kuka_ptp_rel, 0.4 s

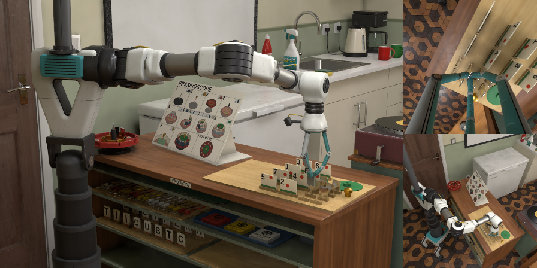R joints 73 119 -89 102 95 -72 8, 171 -762 906, 0 0 -100, 90 -44 0, 1, tips 0 -8 199, 5 4 198, -4 4 199. Torso joints 364. Base. Camera -1827 -902 1543, 94 24 -25, 24 -97 0

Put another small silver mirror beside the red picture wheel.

PTP_REL {A1 0.34, A2 0.10, A3 8.75, A4 9.33, A5 0.98, A6 -7.51, A7 0.60}
GRIP(3.5)
SET_index({index_x -1.2, index_y 0.0, index_z -0.5})
SET_middle({middle_x 1.0, middle_y 1.8, middle_z 0.0})
